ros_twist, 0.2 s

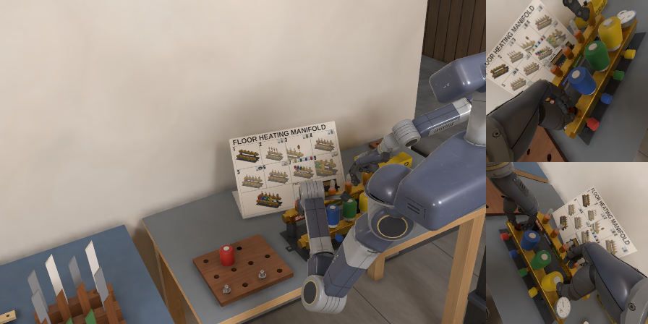R 466 -89 179, 0 0 -100, 90 43 0, 40, tips 15 19 124, 24 74 125, 7 74 125, -10 40 66, -21 39 60. L 483 113 90, 0 0 -100, -82 57 0, 6, tips 15 -35 125, 24 -58 126, 6 -54 125, -10 -42 60, -21 -40 54. Base. Camera -565 955 1129, 75 -42 -51, -53 -85 -7

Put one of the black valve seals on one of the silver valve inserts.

right_twist: {linear: {x: 0.000, y: 0.000, z: 0.000}, angular: {x: 0.00, y: 0.00, z: 0.00}}
right_gripper: {position: 0.041}
right_thumb: {thumb_x: 0.000, thumb_y: 0.000, thumb_z: 0.000}
right_index: {index_x: 0.000, index_y: 0.000, index_z: 0.000}
right_middle: {middle_x: 0.000, middle_y: 0.000, middle_z: 0.000}
right_ring: {ring_x: 0.000, ring_y: 0.000, ring_z: 0.000}
right_little: {little_x: 0.000, little_y: 0.000, little_z: 0.000}
left_twist: {linear: {x: 0.000, y: 0.000, z: -0.003}, angular: {x: 0.00, y: 0.00, z: 0.00}}
left_gripper: {position: 0.006}
left_thumb: {thumb_x: -0.004, thumb_y: 0.031, thumb_z: 0.004}
left_index: {index_x: 0.003, index_y: -0.020, index_z: 0.006}
left_middle: {middle_x: 0.001, middle_y: -0.013, middle_z: 0.004}
left_ring: {ring_x: 0.000, ring_y: 0.000, ring_z: 0.000}
left_little: {little_x: 0.000, little_y: 0.000, little_z: 0.000}
cmd_vel: {linear: {x: 0.000, y: 0.000}, angular: {z: 0.00}}
